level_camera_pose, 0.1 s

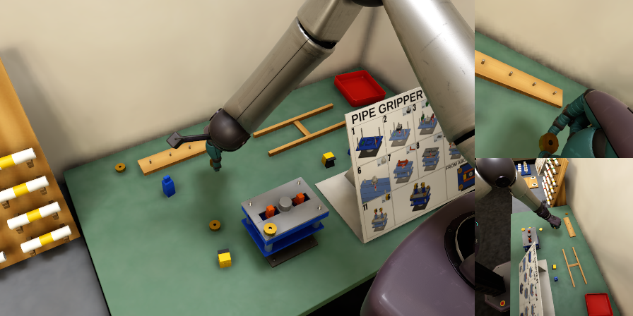R -51 722 664, 0 100 1, -20 -1 98, 10, tips 15 29 124, 15 63 125, 7 45 63, -10 43 56, -22 41 51. Camera 807, 0 73 68, 100 0 0
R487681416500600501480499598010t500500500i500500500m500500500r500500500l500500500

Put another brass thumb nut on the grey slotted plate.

R495671401500600500468500595000t501510497i501490497
